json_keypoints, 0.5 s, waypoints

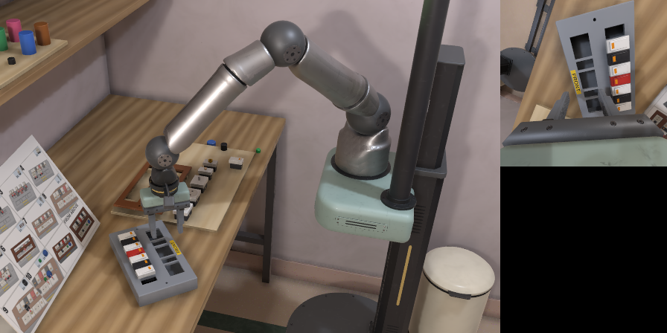R 478 361 86, 1 0 -100, 84 55 0, 55. Base. Camera 22 1431 996, 19 -83 -53, -97 -24 2
{"arm": {"points": [477.2, 361.3, 206.0, 446.6, 340.8, 85.8, 509.1, 381.8, 86.2]}, "base": [0.0, 0.0, 0.000]}

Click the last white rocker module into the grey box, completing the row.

{"arm": {"points": [453.0, 159.2, 205.9, 417.3, 148.6, 85.9, 488.8, 170.4, 86.0]}}
